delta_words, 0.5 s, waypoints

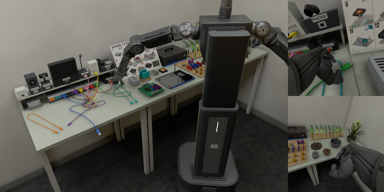R 774 673 1673, -49 87 10, 20 0 98, 8, tips 15 25 91, 15 55 92, 5 36 62, -8 34 56, -18 33 50. L -237 910 1619, 24 91 33, 82 0 -57, 15, tips 14 -21 91, 14 -59 91, 5 -36 62, -8 -34 56, -18 -33 50. Base. Camera 935, -3 54 84, 100 5 0

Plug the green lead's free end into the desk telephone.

R right 0 tipaway 0 L right 12 down 11 away 19 tipaway 3 ccw 5 tipright 2 open 1t500500499i500500500m500500499r500500500l500500499 B500500500
